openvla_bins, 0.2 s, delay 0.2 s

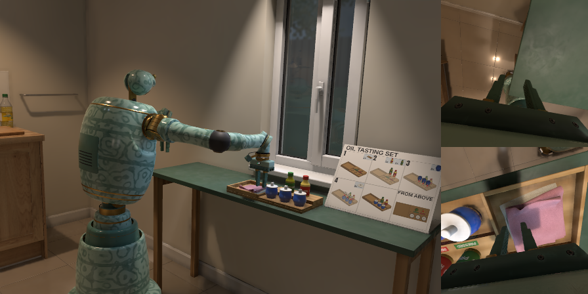R 191 177 1820, -3 98 17, -72 -14 67, 27. L -336 16 2319, -3 98 18, 73 14 -67, 40. Base. Camera 1314, 3 -98 -17

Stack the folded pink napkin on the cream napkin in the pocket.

104 107 144 128 128 128 79 128 128 128 128 128 128 93 128 128 128
